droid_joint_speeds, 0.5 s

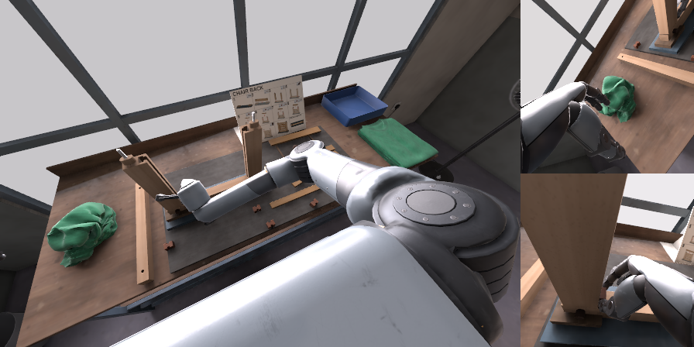R joints 55 22 -92 89 13 -60 131, 534 121 107, 5 42 -90, 96 -27 -7, 6, tips 16 32 123, 25 63 124, 6 45 63, -14 43 56. L joints -3 37 35 112 48 -100 -32, 410 557 283, -14 18 -97, -94 28 19, 80, tips 17 1 123, 28 -94 125, 6 -95 125, -17 -95 121. Torso joints 798. Base. Head -24 55. Camera 116 -29 742, 52 -23 -82, -41 -91 0

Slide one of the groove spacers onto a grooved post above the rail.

[-0.01, -0.01, 0.00, -0.02, 0.00, 0.01, 0.00, 1.00, 0.000, 0.000, 0.000, 0.000, 0.000, 0.000, 0.000, 0.000, 0.000, 0.000, 0.000, 0.000, 0.00, 0.00, 0.00, 0.00, 0.00, 0.00, 0.00, 0.18, 0.000, 0.006, 0.000, 0.000, -0.008, 0.000, 0.000, 0.028, -0.004, 0.002, 0.014, 0.000, 0.000, 0.000, 0.000, 0.000, 0.00, 0.00]
